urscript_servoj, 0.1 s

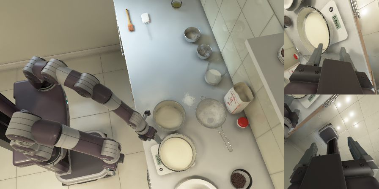R joints 20 6 4 118 0 53 2, 355 -300 1261, 0 0 -100, -38 -92 0, 94. L joints -37 59 18 60 0 13 -90, 558 -188 1034, 40 -31 -86, -69 52 -51, 54. Torso joints 890. Camera 445 -510 2351, 7 41 -91, 98 -20 -1
servoj([0.3573, 0.1000, 0.0669, 2.0527, -0.0005, 0.9236, 0.0378]) # right
rq_move(0) # right
servoj([-0.6480, 1.0212, 0.3081, 1.0517, 0.0003, 0.2283, -1.5712]) # left
rq_move(109) # left
set_torso([0.890])

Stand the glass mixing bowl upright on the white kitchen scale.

servoj([-0.6479, 0.9247, 0.3011, 1.1201, -0.0043, 0.3436, -1.5677]) # left
rq_move(44) # left
